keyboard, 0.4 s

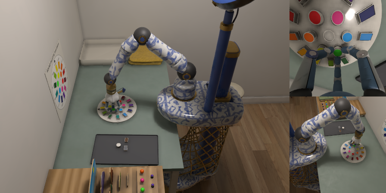R -208 1220 1226, 0 100 0, 14 0 -99, 22, tips 0 -20 147, 17 9 146, -16 9 146. Base. Camera 1262, 0 67 74, 100 0 0

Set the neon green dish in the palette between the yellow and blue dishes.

> a1 f7 s1 x1 thumb 0 -5 2 index 6 2 2 middle -6 3 2
